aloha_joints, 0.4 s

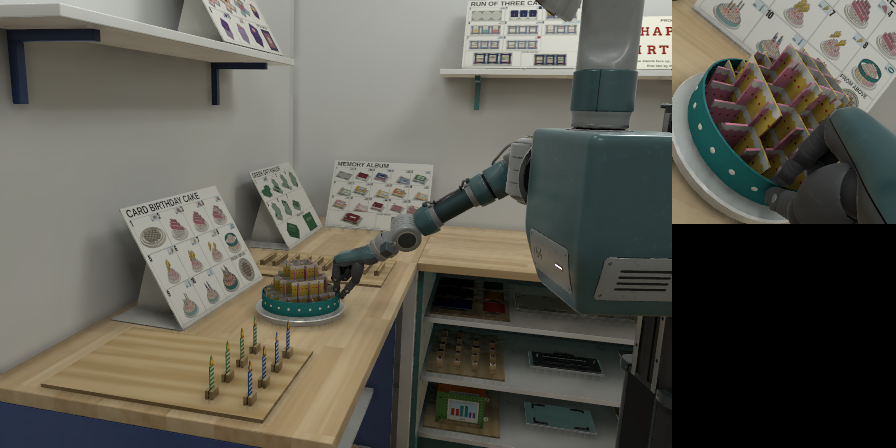R joints 92 110 -126 94 63 -4 24, 367 -608 52, 26 -7 -96, 92 -27 27, 0, tips 15 40 124, 17 51 126, 7 45 63, -11 43 56, -22 42 51. Torso joints 687. Base. Camera 395 751 504, -1 -98 -20, -100 1 2
[1.611, 1.912, -2.195, 1.640, 1.108, -0.075, 0.423, 0.00, 0.015, 0.040, 0.124, 0.017, 0.051, 0.126, 0.007, 0.045, 0.063, -0.011, 0.043, 0.056, -0.022, 0.042, 0.051, 0.687, 0.000, 0.000, 0.000]

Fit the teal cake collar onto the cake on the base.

[1.628, 1.912, -2.212, 1.636, 1.101, -0.072, 0.426, 0.00, 0.017, 0.051, 0.120, 0.019, 0.040, 0.121, 0.007, 0.045, 0.063, -0.011, 0.043, 0.056, -0.022, 0.042, 0.051, 0.687, 0.000, 0.000, 0.000]
